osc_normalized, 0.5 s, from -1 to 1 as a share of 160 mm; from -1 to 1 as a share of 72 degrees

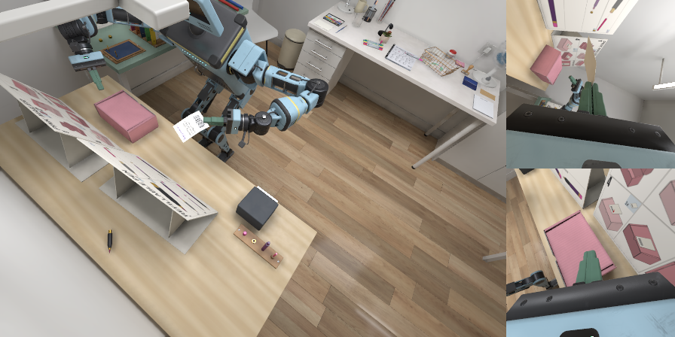R 607 -111 160, 24 66 -71, 94 -34 0, 0. L 484 346 222, 65 -76 -2, 20 14 97, 0. Base. Camera 936 752 878, -51 -20 -84, -58 79 17

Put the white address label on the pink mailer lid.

[0.000, 0.000, 0.000, 0.000, 0.000, 0.000, 1.00, 0.096, -0.635, -0.074, -0.039, -0.034, -0.005, 1.00, 0.000, 0.000, 0.000]
